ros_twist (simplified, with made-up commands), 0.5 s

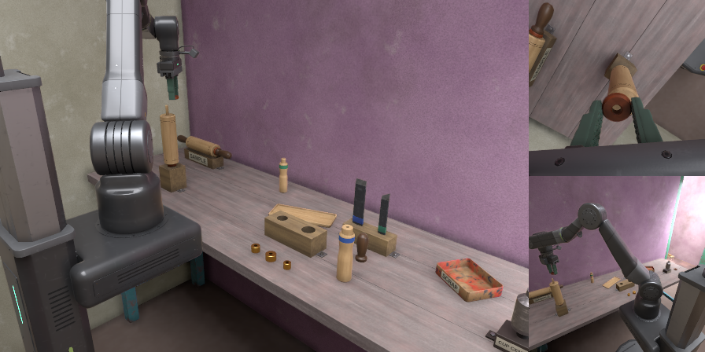R 493 443 349, 0 -1 -100, -76 -64 0, 32. Base. Camera -382 -884 676, 65 66 -38, 71 -71 -1

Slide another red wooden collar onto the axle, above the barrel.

twist: {linear: {x: -0.008, y: 0.008, z: 0.001}, angular: {x: 0.00, y: 0.00, z: 0.00}}
gripper: {position: 0.000}
cmd_vel: {linear: {x: 0.000, y: 0.000}, angular: {z: 0.000}}
